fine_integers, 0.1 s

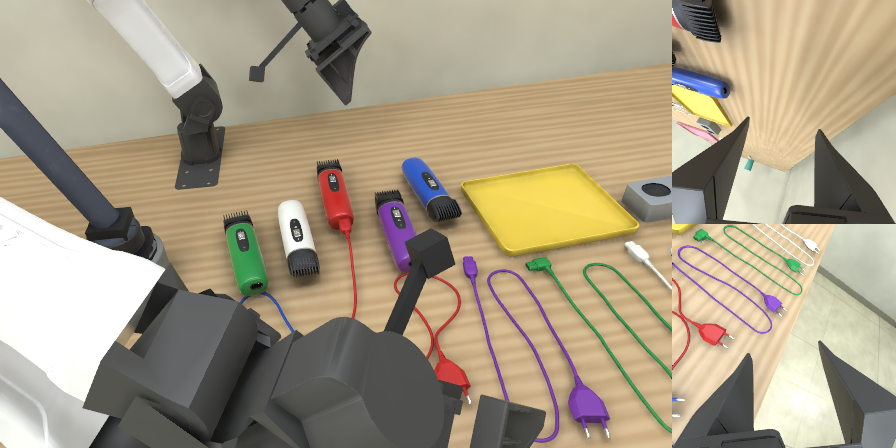R 364 -303 896, 76 13 -63, 54 -68 51, 75. L 310 308 873, 57 -13 -81, -4 98 -19, 75. Camera 243 -522 1266, 4 77 -63, 99 -9 -5
36368,-30250,89627,23958,11321,12084,7500,31023,30764,87349,-1248,25322,-2270,7500

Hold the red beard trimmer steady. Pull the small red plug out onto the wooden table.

36368,-30250,89627,23958,11321,12084,7500,31023,30764,87349,-1248,25322,-2270,7500
